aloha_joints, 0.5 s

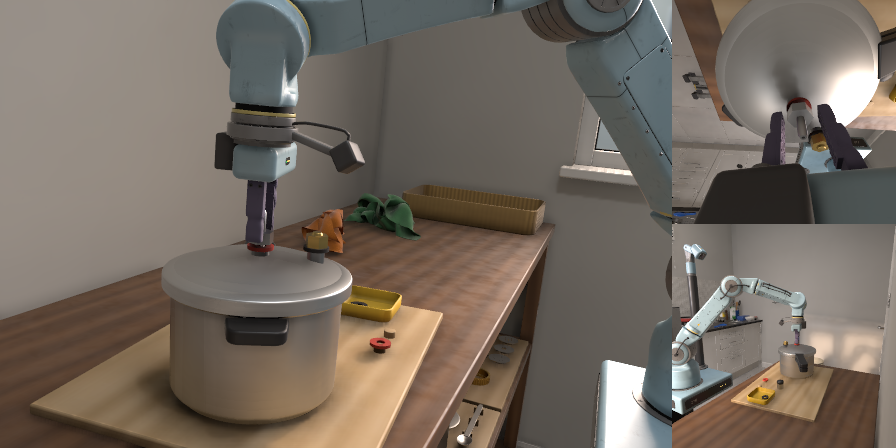R joints -35 35 1 75 -24 82 -5, 537 337 195, 1 0 -100, 29 -96 0, 34. Torso joints 488. Camera 220 852 335, 40 -89 -21, -90 -42 8
[-0.608, 0.608, 0.015, 1.307, -0.427, 1.438, -0.085, 0.47, 0.488]

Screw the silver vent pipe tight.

[-0.443, 0.577, 0.268, 1.386, -0.560, 1.408, -1.068, 0.47, 0.488]
